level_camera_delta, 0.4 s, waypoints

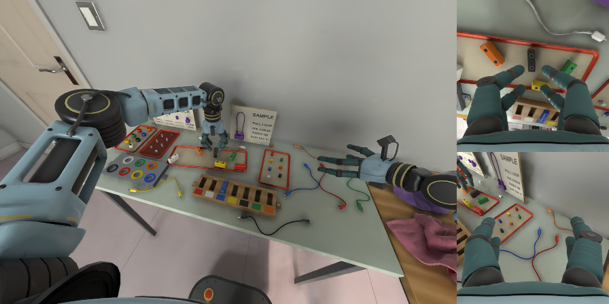R 351 362 332, -37 47 80, 91 0 41, 112, tips 19 -66 131, 19 66 131, -19 66 131, -19 -66 131. L -56 440 475, 0 100 -1, 100 0 0, 25, tips 19 20 131, 19 -21 131, -19 -20 131, -19 20 131. Base. Camera 515, 0 71 70, 100 0 0

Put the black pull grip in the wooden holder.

R499500500t500500500i500500500m500500500r500500500 L496504517502498500501t500501499i500500499m500501500r500500499 B500500500
